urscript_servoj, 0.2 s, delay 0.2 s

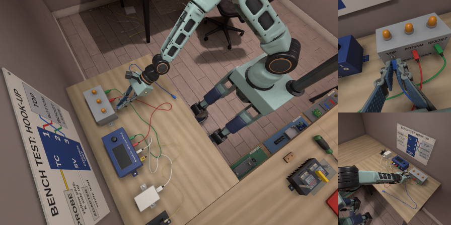R joints 60 54 38 103 -16 -12 151, 671 -259 59, 78 -3 -62, -3 -100 1, 10. Torso joints 340. Camera 682 101 744, -26 -28 -93, -84 54 7
servoj([1.0387, 0.9483, 0.6645, 1.7985, -0.2716, -0.2115, 2.6404])
rq_move(237)
set_torso([0.340])

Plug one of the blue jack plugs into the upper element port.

servoj([1.0160, 0.9554, 0.6560, 1.7694, -0.2592, -0.1965, 2.6388])
rq_move(255)
